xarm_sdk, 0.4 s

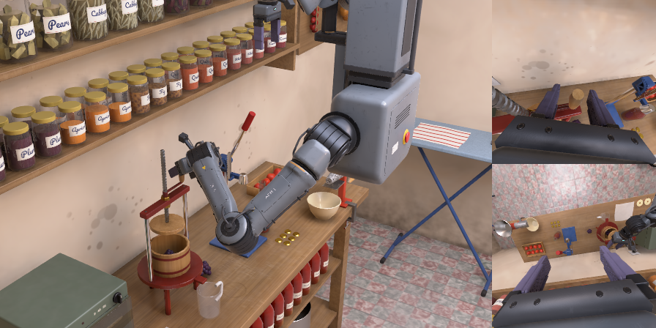R 390 -41 1765, 0 0 -100, 0 100 0, 94. L 584 201 1352, 77 -28 -58, -34 -94 0, 52. Base. Camera -548 1627 2267, 47 -77 -44, -85 -52 0
right.set_servo_cartesian([390.0, -40.9, 1765.3, -180.0, 0.0, -180.0])
right.set_gripper_position(850)
left.set_servo_cartesian([584.4, 201.3, 1351.5, 180.0, -54.6, -20.1])
left.set_gripper_position(472)
base.move(0.0, 0.0, 0.0)

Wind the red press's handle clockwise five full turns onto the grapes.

right.set_servo_cartesian([390.0, -40.8, 1765.4, -180.0, 0.0, -180.0])
left.set_servo_cartesian([596.4, 192.7, 1340.0, 180.1, -54.8, -20.1])
